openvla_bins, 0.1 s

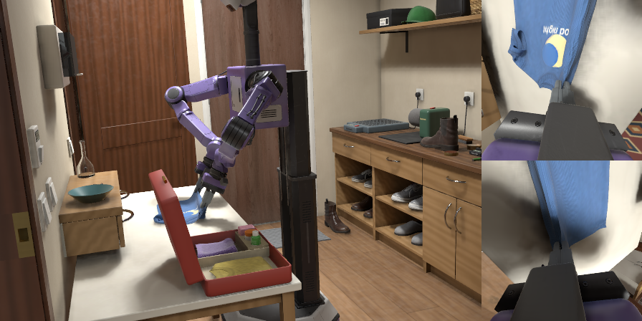R -192 133 2274, -41 91 10, -89 -38 -24, 3. L -146 179 2030, -41 91 10, 90 38 24, 4. Base. Camera 619, -7 -98 -20

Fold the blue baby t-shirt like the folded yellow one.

129 130 129 126 127 134 7 129 129 129 127 127 135 3 128 128 128
